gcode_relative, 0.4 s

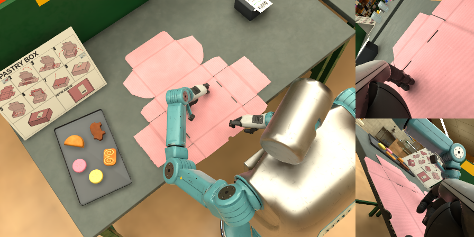R 334 -39 30, 33 29 -90, 67 60 44, 26, tips 16 18 107, 16 75 108, 6 44 74. L 549 0 14, 15 -2 -99, -7 100 -3, 96, tips 15 14 122, 21 -106 124, 5 -105 125. Base. Camera -55 454 1527, 35 -20 -91, -61 -79 -6

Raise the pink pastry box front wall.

T1 G91 G1 X1.7 Y-0.9 Z-20.6 A0.0 B0.0 C0.0 S26.7
T2 G91 G1 X-0.1 Y-0.3 Z0.4
T2 M100 (middle) -1.0 -1.4 -0.6
